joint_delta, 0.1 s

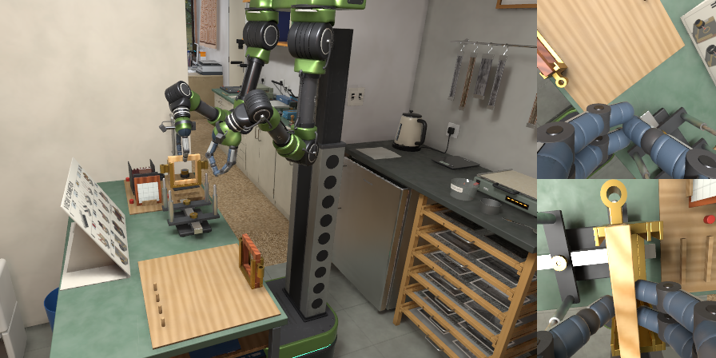R joints -23 12 110 35 -102 127, 475 13 1130, 0 -3 -100, 0 -100 3, 11, tips 0 -15 145, 12 13 146, -12 13 146. L joints 33 -5 137 46 -99 125, 432 331 1184, 26 0 -97, 74 -64 20, 0, tips 0 6 145, 12 -3 146, -12 -3 146. Torso joints 821. Base. Camera 723 1384 1605, -37 -85 -38, -92 39 4

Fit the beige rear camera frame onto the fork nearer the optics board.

R495499487491504498489t500512495i500487494m500488495 Lt500498499i500502499m500502499 B500500500
